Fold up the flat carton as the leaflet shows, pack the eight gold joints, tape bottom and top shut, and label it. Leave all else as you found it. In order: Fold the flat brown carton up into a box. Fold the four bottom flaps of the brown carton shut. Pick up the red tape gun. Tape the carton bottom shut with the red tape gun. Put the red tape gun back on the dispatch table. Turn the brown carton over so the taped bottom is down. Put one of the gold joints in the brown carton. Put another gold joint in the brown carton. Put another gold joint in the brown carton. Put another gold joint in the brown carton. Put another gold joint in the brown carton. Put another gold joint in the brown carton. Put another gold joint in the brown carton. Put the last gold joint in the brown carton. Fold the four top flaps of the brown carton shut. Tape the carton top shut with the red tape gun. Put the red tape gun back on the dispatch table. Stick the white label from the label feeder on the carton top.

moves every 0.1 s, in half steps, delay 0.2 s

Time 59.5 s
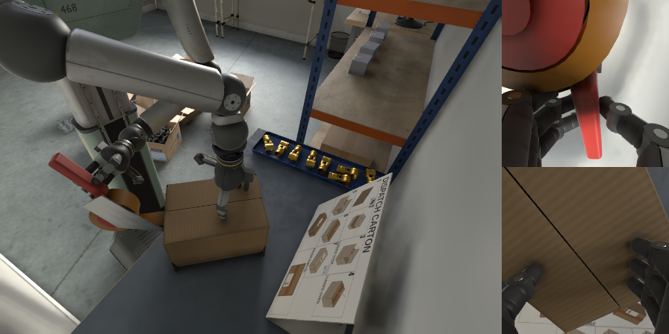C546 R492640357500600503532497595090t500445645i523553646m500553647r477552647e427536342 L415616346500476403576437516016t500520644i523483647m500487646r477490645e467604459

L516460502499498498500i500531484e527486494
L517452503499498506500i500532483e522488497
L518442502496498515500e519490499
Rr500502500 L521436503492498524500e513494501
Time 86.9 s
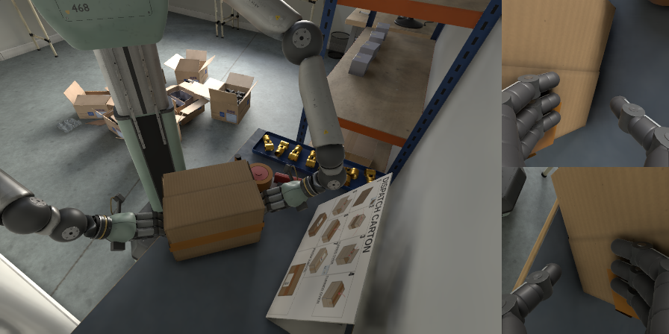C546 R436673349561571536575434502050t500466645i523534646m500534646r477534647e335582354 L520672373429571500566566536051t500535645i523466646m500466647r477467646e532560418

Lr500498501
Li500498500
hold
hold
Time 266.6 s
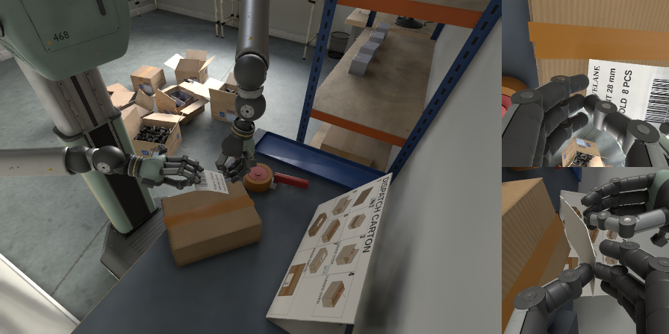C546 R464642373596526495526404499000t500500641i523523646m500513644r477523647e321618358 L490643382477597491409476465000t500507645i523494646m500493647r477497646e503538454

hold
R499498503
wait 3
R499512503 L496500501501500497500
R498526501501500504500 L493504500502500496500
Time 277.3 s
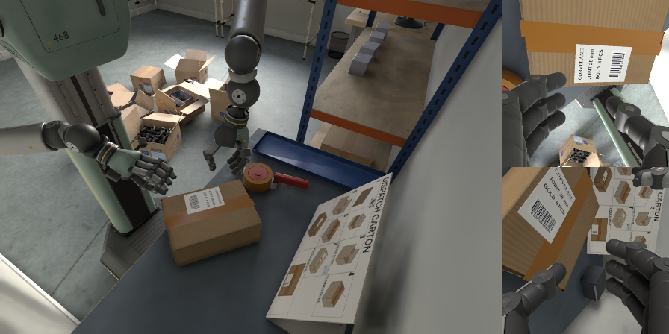C546 R444640365583550477548413486040t500471645i523529647m500528647r477528647e309614365 L485633380478597491410476465041t500530645i523472647m500472646r477472647e503533455

L499502503
L499500503
hold
hold
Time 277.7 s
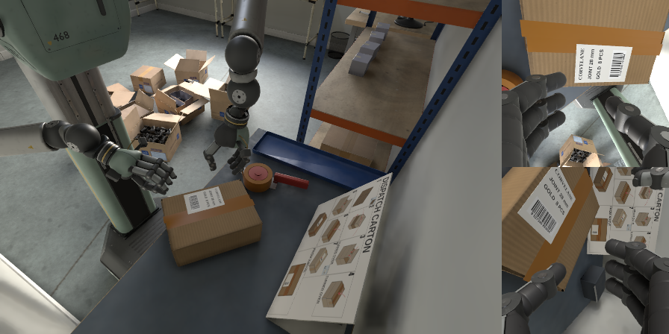C546 R444640365583550477548413486040t500471645i523529647m500528647r477528647e309614365 L486633380478597491410476465041t500530645i523472647m500472646r477472647e503533455

hold
hold
hold
hold
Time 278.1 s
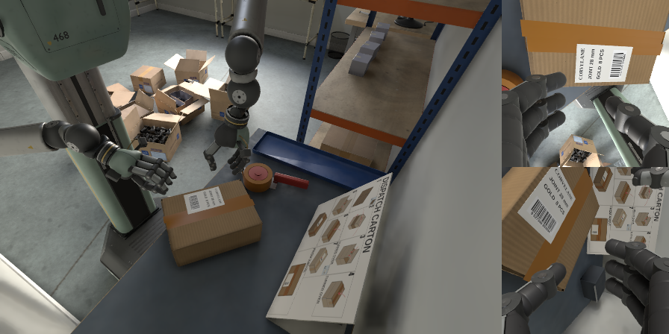C546 R444640365583550477548413486040t500471645i523529647m500528647r477528647e309614365 L486633380478597491410476465041t500530645i523472647m500472646r477472647e503533455

hold
hold
hold
hold
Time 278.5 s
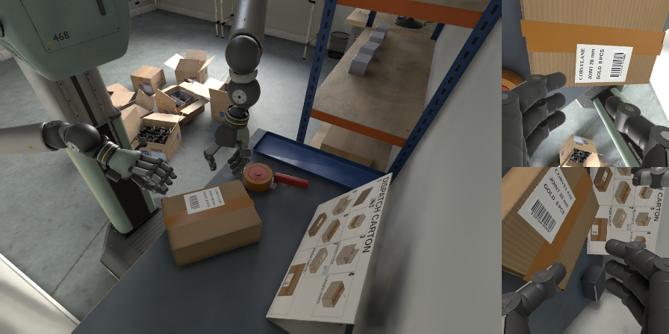C546 R444640365583550477548413486040t500471645i523529647m500528647r477528647e309614365 L486633380478597491410476465041t500530645i523472647m500472646r477472647e503533455

done
